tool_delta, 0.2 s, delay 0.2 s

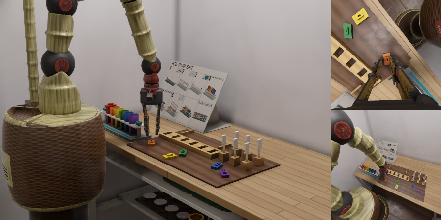R -56 689 2094, 0 100 1, -100 0 4, 26. Base. Camera 767, 0 28 96, 100 0 0

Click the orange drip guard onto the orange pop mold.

R501500507500500500500 B500500500
